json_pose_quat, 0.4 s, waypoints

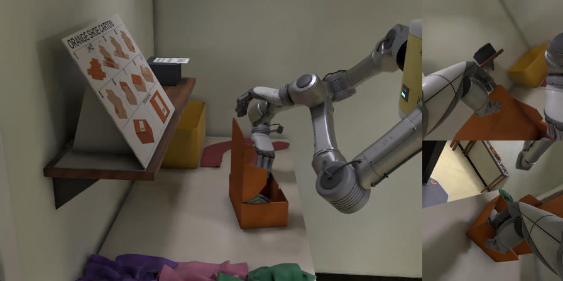R 508 -260 72, 23 18 -96, -22 97 13, 15, tips 16 33 134, 24 65 135, 7 64 135, -11 63 131. L 556 -179 313, 42 -26 -87, -74 46 -50, 36, tips 14 -25 134, 24 -77 135, 7 -77 135, -11 -77 131. Base. Camera 673 1338 803, 0 -94 -35, -100 -1 1
{"right": {"position": [0.508, -0.260, 0.072], "rotation": [0.123, -0.104, 0.984, 0.078], "gripper": 0.015, "thumb": [0.016, 0.033, 0.134], "index": [0.024, 0.065, 0.135], "middle": [0.007, 0.064, 0.135], "ring": [-0.011, 0.063, 0.131]}, "left": {"position": [0.556, -0.179, 0.313], "rotation": [0.126, -0.469, 0.845, -0.224], "gripper": 0.036, "thumb": [0.014, -0.025, 0.134], "index": [0.024, -0.077, 0.135], "middle": [0.007, -0.077, 0.135], "ring": [-0.011, -0.077, 0.131]}, "base": [0.000, 0.000, 0.000]}

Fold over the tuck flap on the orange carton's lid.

{"right": {"gripper": 0.006, "thumb": [0.017, 0.039, 0.134], "index": [0.024, 0.064, 0.136], "middle": [0.007, 0.057, 0.135], "ring": [-0.011, 0.062, 0.131]}, "left": {"middle": [0.006, -0.076, 0.135]}}
